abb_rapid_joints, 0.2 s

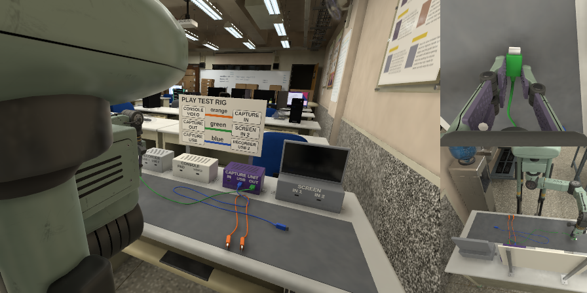R joints -80 95 83 84 -94 -98 -75, 680 353 49, 0 0 -100, 94 -34 0, 19. Torso joints 533. Base. Camera 39 -276 435, 90 33 -28, 36 -93 5
MoveAbsJ [-80.2,94.7,82.7,84.5,-94.0,-97.7,-74.9], vmax, fine, tool0;
g_MoveTo 18.7;
Set_torso [533.1];
Set_base [0.0,0.0,0.0];

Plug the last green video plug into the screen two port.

MoveAbsJ [-79.8,96.1,81.0,83.5,-95.1,-99.5,-74.6], vmax, fine, tool0;
g_MoveTo 10.0;
